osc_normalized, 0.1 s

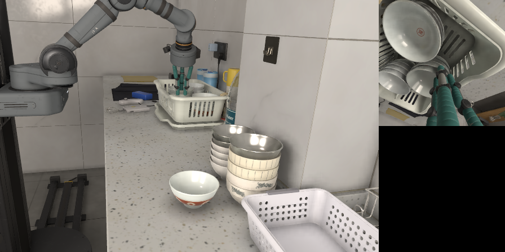R 615 50 140, 9 36 -93, -20 -91 -37, 21. Camera 301 -1156 394, 27 91 -31, 96 -27 5

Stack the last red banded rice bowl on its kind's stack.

[-0.003, -0.010, 0.028, 0.000, 0.000, 0.000, 0.68]
